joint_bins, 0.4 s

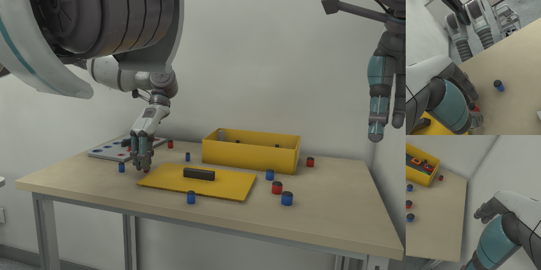R joints 39 147 -41 141 46 -4 83, 444 -464 237, 0 0 -100, 100 0 0, 119, tips 21 -14 152, 30 130 154, 6 130 155. L joints 116 49 -106 119 117 -76 -96, 472 140 32, 0 1 -100, 92 38 1, 26, tips 22 -35 153, 30 -81 155, 6 -81 154. Torso joints 407. Base. Camera -178 -529 351, 79 56 -25, 58 -81 2

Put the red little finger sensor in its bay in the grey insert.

128 128 128 128 128 128 128 255 128 128 128 128 128 128 128 128 128 128 128 128 128 128 128 128 26 127 123 128 128 135 128 128 133 128 128 128 128 128
